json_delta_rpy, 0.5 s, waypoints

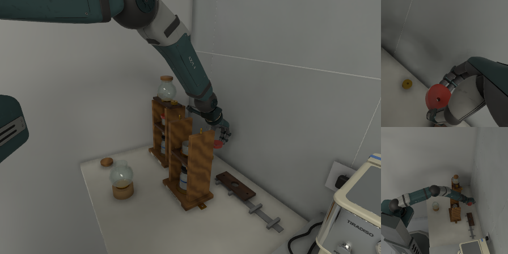R 514 -544 136, 8 5 -100, 52 -85 0, 47, tips 16 14 125, 21 76 125, 4 76 125. Base. Camera -214 -319 540, 90 -14 -41, -13 -99 4

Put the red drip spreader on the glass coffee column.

{"arm": {"position": {"x": -79.4, "y": 77.6, "z": 90.2}, "rotation": {"roll": 0.5, "pitch": 0.1, "yaw": -1.4}, "grip": 0.34, "thumb": {"thumb_x": 0.3, "thumb_y": 11.4, "thumb_z": -1.1}, "index": {"index_x": -0.2, "index_y": -6.1, "index_z": -0.8}, "middle": {"middle_x": 0.2, "middle_y": -4.2, "middle_z": -0.9}}, "base": {"forward": 0.1, "left": 0.0, "turn_left": 0.0}}
